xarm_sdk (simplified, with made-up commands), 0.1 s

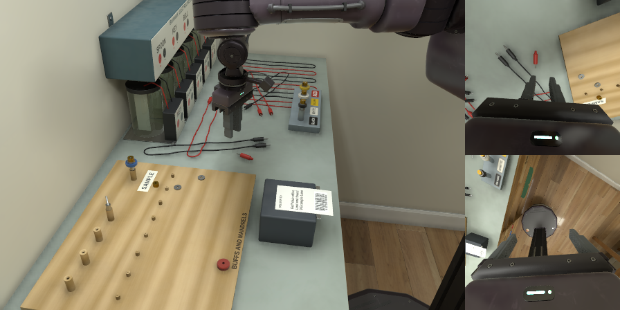R 299 -67 323, 0 0 -100, 0 -100 0, 110. L 385 410 92, 0 -1 -100, -59 81 -1, 27. Base. Camera -436 731 635, 76 -30 -58, -36 -93 1
right.set_servo_cartesian([299.4, -67.0, 322.8, 179.9, 0.1, 0.0])
right.set_gripper_position(850)
left.set_servo_cartesian([385.2, 410.0, 92.2, -179.7, -0.3, -143.9])
left.set_gripper_position(210)
base.move(0.0, 0.0, 0.0)

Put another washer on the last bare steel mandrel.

right.set_servo_cartesian([299.6, -67.2, 322.7, 179.9, 0.1, 0.0])
left.set_servo_cartesian([357.6, 457.2, 78.5, -179.8, 0.1, -122.9])
base.move(0.0, 0.1, 0.0)
